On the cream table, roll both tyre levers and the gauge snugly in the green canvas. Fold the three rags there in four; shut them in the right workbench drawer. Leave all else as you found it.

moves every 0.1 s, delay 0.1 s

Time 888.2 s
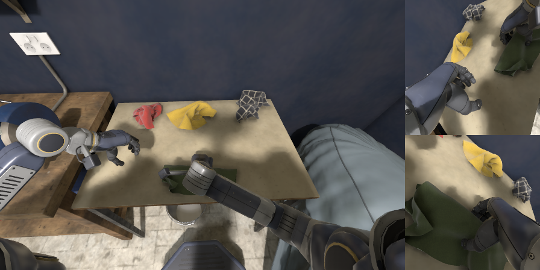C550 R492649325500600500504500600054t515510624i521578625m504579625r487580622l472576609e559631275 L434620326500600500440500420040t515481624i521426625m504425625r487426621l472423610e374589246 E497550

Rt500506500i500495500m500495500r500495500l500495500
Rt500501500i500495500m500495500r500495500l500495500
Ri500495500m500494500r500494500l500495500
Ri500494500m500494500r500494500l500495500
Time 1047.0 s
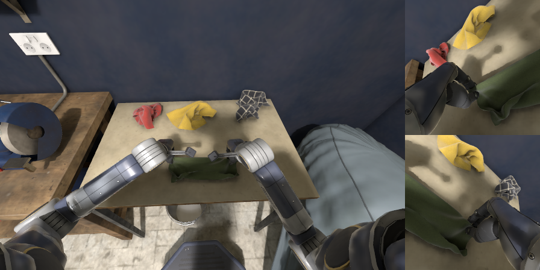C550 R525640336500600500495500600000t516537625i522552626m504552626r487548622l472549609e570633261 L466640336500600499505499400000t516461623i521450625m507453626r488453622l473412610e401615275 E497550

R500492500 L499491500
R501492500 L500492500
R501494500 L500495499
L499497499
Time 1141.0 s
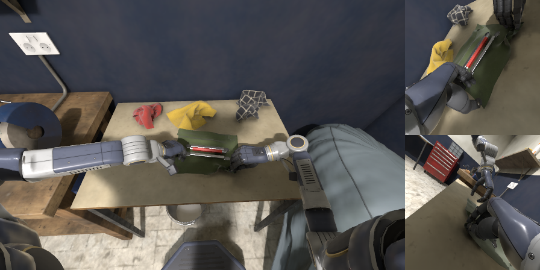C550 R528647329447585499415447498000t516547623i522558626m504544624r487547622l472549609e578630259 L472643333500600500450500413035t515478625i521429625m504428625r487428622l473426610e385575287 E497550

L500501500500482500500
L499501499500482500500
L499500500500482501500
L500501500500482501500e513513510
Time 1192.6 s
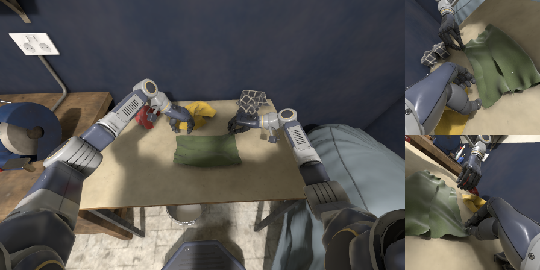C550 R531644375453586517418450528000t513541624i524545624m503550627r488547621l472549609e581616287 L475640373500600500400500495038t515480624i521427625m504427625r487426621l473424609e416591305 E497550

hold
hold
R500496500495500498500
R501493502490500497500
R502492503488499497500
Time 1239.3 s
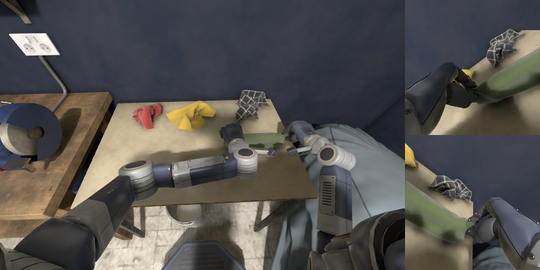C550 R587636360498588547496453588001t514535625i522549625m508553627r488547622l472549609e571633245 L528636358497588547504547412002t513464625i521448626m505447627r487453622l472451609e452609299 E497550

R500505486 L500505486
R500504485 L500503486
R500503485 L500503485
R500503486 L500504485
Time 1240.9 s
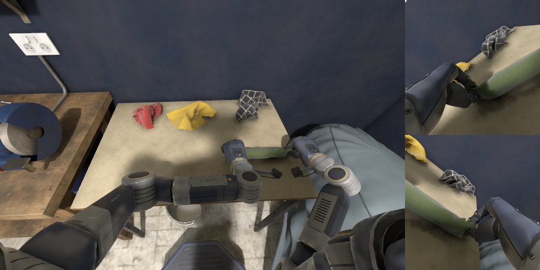C550 R588643347498588547495453588001t514535625i522549625m508553627r488547622l472549609e550637242 L529643344498588547504547412002t513464625i521448626m505447627r487453622l472451609e453615294 E497550

R500504491 L500504491
R500505491 L500505491e502500499
R499506491 L500505491
R499505493 L500505493
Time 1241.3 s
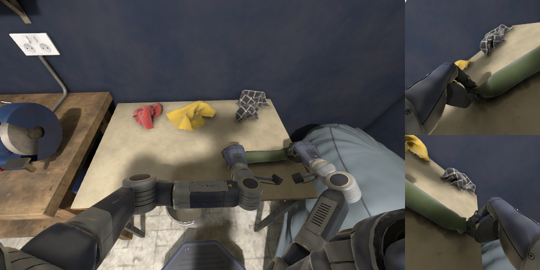C550 R588645343498588547495453588001t514535625i522550625m508553627r488547622l472549609e544637243 L530645340498588547505547412002t513464625i521448626m505447627r487453622l472451609e453616293 E497550

R499505496499500500500 L500505495
R500505497 L500505497
R499505497 L500504497
hold
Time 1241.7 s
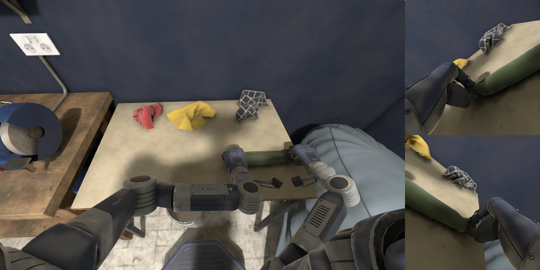C550 R588647342498588547495453588001t514535625i522550625m508552627r488547622l472549609e542637243 L530647339498588547505547412002t513464625i521448626m505447627r487453622l472451609e453617293 E497550

L499501499
R499501499
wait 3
R499499499
hold
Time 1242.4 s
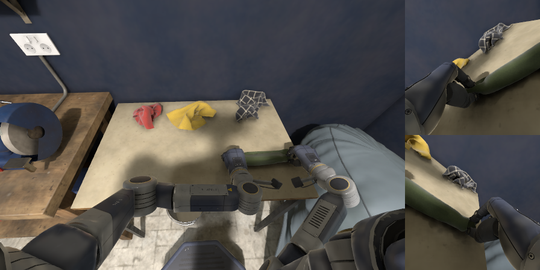C550 R588647342498588547495453588001t514535625i522550626m508552627r488547622l472549609e542637243 L530648339498588547505547412002t513464625i521448626m505447627r487453622l472451609e453617293 E497550

hold
hold
R499501500498500500500t505536483i497482491m497487493r500501500l500501500 L500500499498500500500t506466484i498520491m500512494r500499500l500499500
R499502500495500500500t503521491i498494497m496496496r499508500l497508501 L500499499496500500500t504481492i500508496m499502496r499492500l498493501
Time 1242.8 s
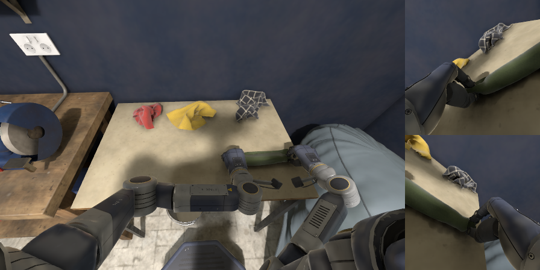C550 R588647342498589546496454589001t514535625i522550626m509552627r488547622l472549609e543637243 L530648339498589546505546411002t513464625i521448626m505447627r487453622l472451609e453617293 E497550

R500501500494500499500t502499498i499511500m496510498r499516501l498516501 L500499500495500500500t502502498i500489500m499488499r499484501l499484501
R499500500494500499500t501488500i500518500m496518499r499524502l500522500 L500499500494500500500t501513500i499484500m499484499r499476502l500478500
R499499501494500499500t501485500i500518499m498517499r501516500l502516499 L499498500494500500500t501516501i499483499m500485500r501484500l501484500
R500498501495500500500t501485500i500514499l502508499 L499497500494500499500t501515501i499487498m500492500
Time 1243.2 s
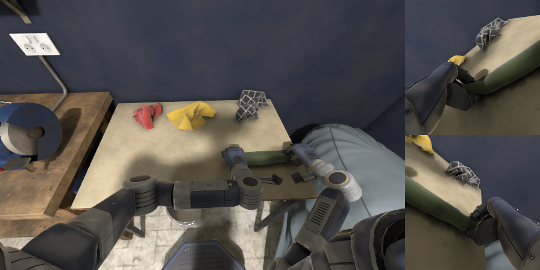C550 R588648342498593537495463593023t515529624i521567626m504568625r487569623l471570610e549637243 L530648339498593538505538408026t515473624i521433626m504432626r487431623l471430610e453616293 E497550

R500498500495500500500i500505499m500503500r501502498l501503499 L499498500495500499500t500505500i500495499r501498498l501497500
R499499499495500500500t500494500i500500501r500501499 L499499500495500500500i500501500
R499499499497500499500t500496501i500498501 L499499500t500498500i500502501
hold
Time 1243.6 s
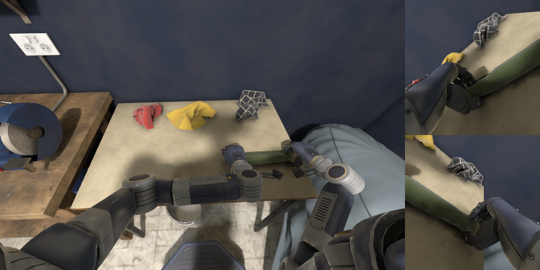C550 R588648342498595531495469595035t515521624i521571626m504571625r488571621l472573609e554637243 L530647339498595531505531405034t515478624i521429625m504429626r488429621l472428610e453616294 E497550

Rt500499501
hold
Rt499500500
Rt499500500
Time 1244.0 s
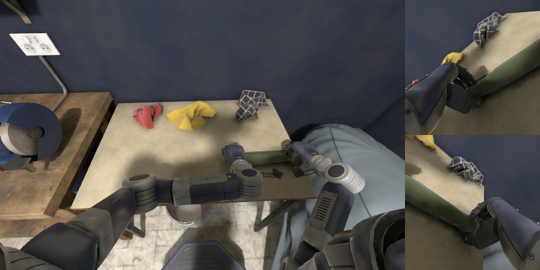C550 R588647342499595531495469595035t515521624i521570626m504571625r488571621l472573609e554637243 L530647339498595531505531405033t515477624i521429626m504429626r488429621l472428610e453616294 E497550

Rt499501500
hold
R499500500500500500500
Rt500501500 L499500500
hold
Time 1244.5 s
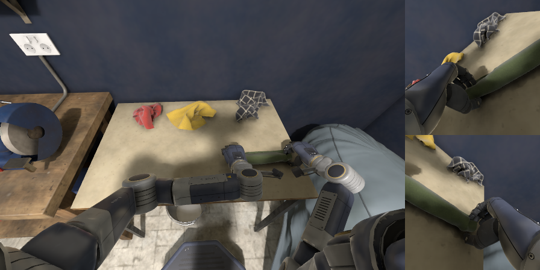C550 R588648342498595531495469595033t515522624i521570626m504571625r488571621l472573609e554637243 L530647339498595531505532405033t515477624i521429626m504429626r488429621l472428610e453616294 E497550

Rt500502501
hold
hold
hold
hold
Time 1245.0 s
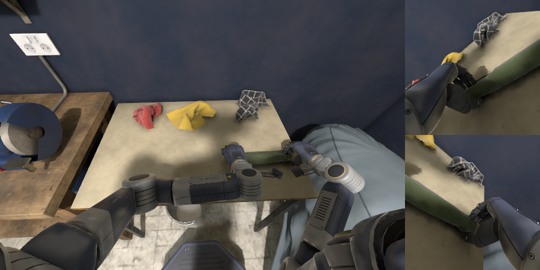C550 R588648342498595531495469595032t515524625i521570626m504571625r488571621l472573609e554637243 L530647339498595531505531405033t515477624i521429626m504429626r488429621l472428610e453616294 E497550

R507498499t500497499i500503499m500503500r500503500l500503500 L492498498t500503500i500497500m500498500r500497500l500497500
R516496499t500496499 L484496497499500499500
R519494499m500502500e518498504 L480495496m500498500
R517492499500500500500i500501500e518497504 L480492497
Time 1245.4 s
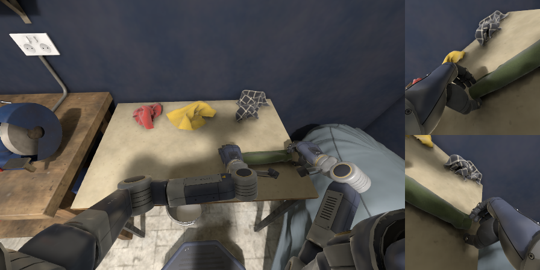C550 R594646342498595531495469595038t515520624i521573625m504573625r488574622l472575609e559636243 L524646338499595530505530405038t515479624i521427626m504427626r488426621l472425610e448618292 E497550

R511484500496500500500 L481485498496500500500
R506476500492501500500 L481477499492499500500e490494507
R503472501490500499500 L482473500490499500500e492491510
R503472501490500499500 L482472500490500499500e493491509
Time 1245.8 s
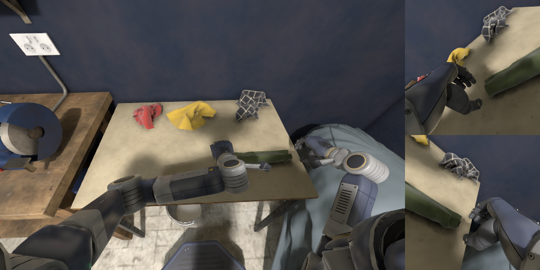C550 R598638342499598521495479598038t515520624i521573625m504573625r488574622l472576609e574632247 L516638338499598521506521402038t515480624i521427626m504427626r488426621l472425610e443616294 E497550

R502472501491500499500 L483472500490500499500
R502474501491500499500 L483475500491500500500
R501483500 L489484499494500500500
hold
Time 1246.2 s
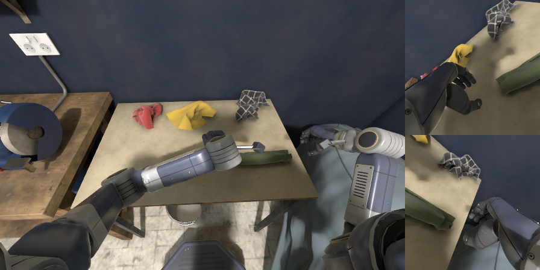C550 R599628342499600509495491599038t515520624i521573625m504573625r488574622l472576609e588625253 L510628338500600508506508401038t515480624i521427626m504427626r488426621l472425610e441613297 E497550

R499499499500500500500
hold
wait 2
R486492506 L485494507
R473484514 L471487515
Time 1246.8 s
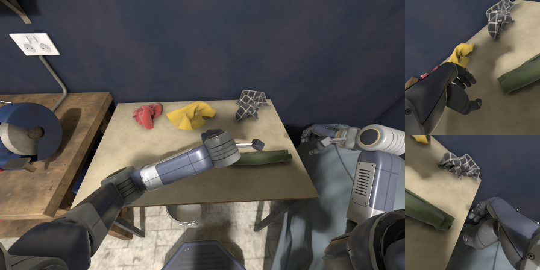C550 R596627344499600509495491599038t515520624i521573625m504573625r488574622l472576609e588625254 L508627339499600508506508401038t515480624i521427626m504427626r488426621l472425610e439613297 E497550

R467481518 L466485518
R467482517 L466485517500501500500e477495500
R468482517 L467485517e477494500
R469482516 L467485517e479495499
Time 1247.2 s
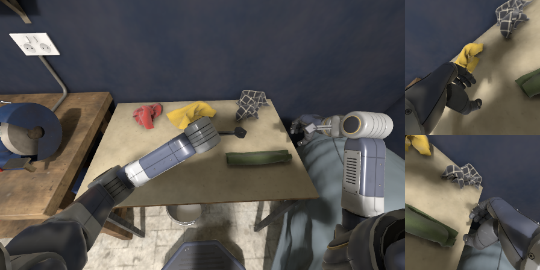C550 R583619352500600509495491599038t515520624i521573625m504573625r488574622l472576609e592621263 L494621347500600508505508400038t515480624i521427626m504427626r488426621l472425610e430612297 E497550

R469482516 L467485517e481496499
R468483517 L467486517501500500500e481495498
R463491518501500500500 L467493520502500500500e481498495
R457499518502500500500 L468501523502500500500e482501492
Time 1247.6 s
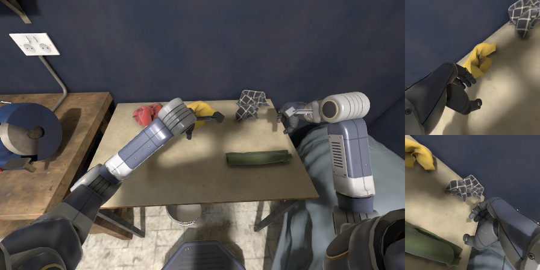C550 R569613360499600509495491599038t515520624i521573625m504573625r488574622l472576609e592615275 L480616356500600510505510401038t515480624i521427626m504427626r488426621l472425610e421610296 E497550

R455504518503500500500 L468505524502500500500e484502491
R455504519503500500500 L468504524503500500500e485502490
R455504519503500500500 L468504523503500500500e486501491
R455503518503500500500 L469504524503500500500
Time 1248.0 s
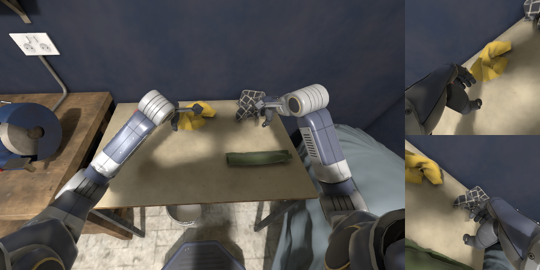C550 R552615368499599512495488599038t515520624i521573625m504573625r488574622l472576609e586614285 L468618366499599512504512401038t515480624i521427626m504427626r488426621l472425610e414611291 E497550

R455504518503500500500 L469504524503500500500
R455504518503500500500e482492523 L469504524503500500500
R455504518503500501500e481491523 L468504524503499500500
R459503517503500501500e479492520 L470503522
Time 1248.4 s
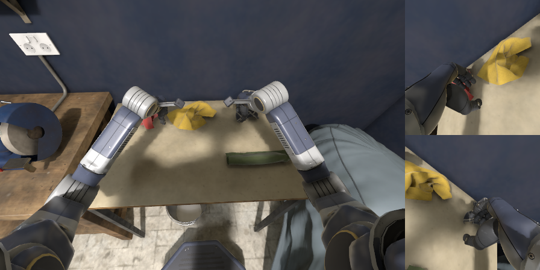C550 R532617376499599515495485599038t515520624i521573625m504573625r488574622l472576609e578611295 L454620377500599516505516401038t515480624i521427626m504427626r488426621l472425610e410610289 E497550

R475501510 L482502513502500500500
R492500502
hold
hold
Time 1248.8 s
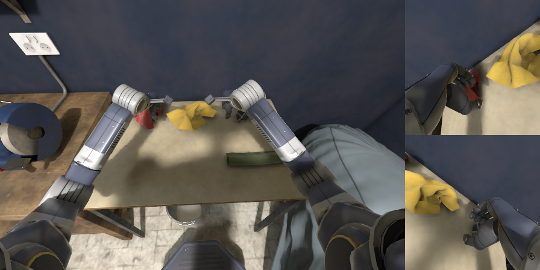C550 R523618380499599517495483598038t515520624i521573625m504573625r488574622l472576609e575610298 L448621382500598518505518402038t515480624i521427626m504427626r488426621l472425610e409610288 E497550

hold
hold
hold
hold
